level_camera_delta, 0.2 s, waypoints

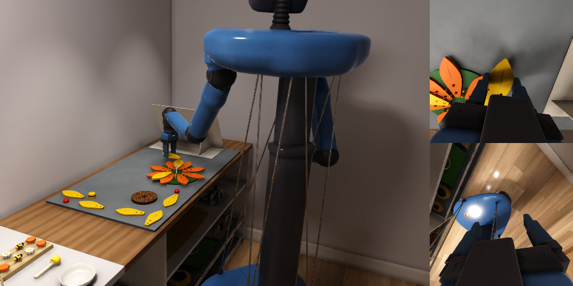R 363 759 1764, 0 100 0, 91 0 40, 94. L -222 711 1911, 0 100 1, 54 0 84, 51. Base. Camera 1527, 1 32 95, 100 -4 0

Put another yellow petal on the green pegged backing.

R500500500 L485498453499514499490 B500500500
